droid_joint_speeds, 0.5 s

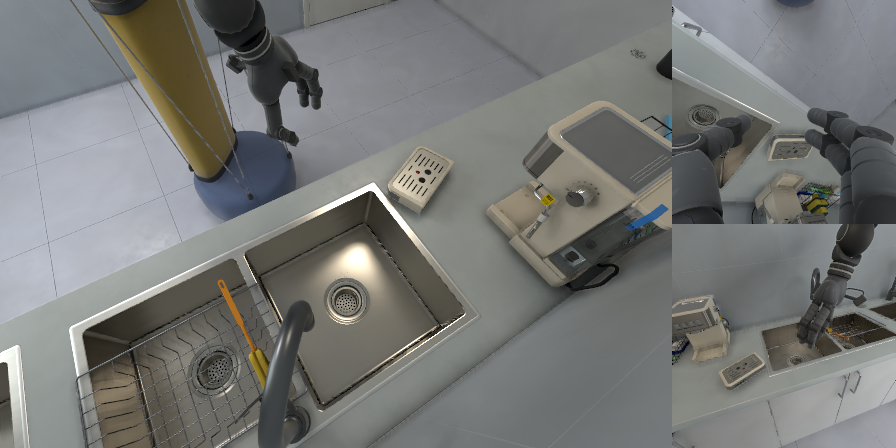R joints -11 102 -6 131 -47 1 51, 539 -456 1030, 24 29 -93, 14 93 33, 69, tips 0 -52 177, 15 39 178, -15 39 178. Torso joints 810. Camera 722 -938 1485, -10 48 -87, 97 24 2

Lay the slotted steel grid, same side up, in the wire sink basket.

[0.43, 0.04, -0.61, -0.06, 0.31, 0.03, -0.06, 0.83, 0.000, 0.038, 0.000, 0.000, -0.036, 0.000, 0.000, -0.036, 0.000, -0.002]
